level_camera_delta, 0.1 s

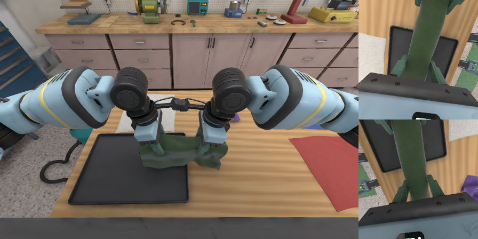R 66 377 233, -18 98 1, 1 -1 100, 48. L -58 379 237, 21 98 -1, -2 -1 -100, 55. Base. Head 0 49. Camera 1358, 0 75 66, 100 0 0

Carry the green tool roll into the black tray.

R499500499500499500496 L501499501500499500495 B500504500
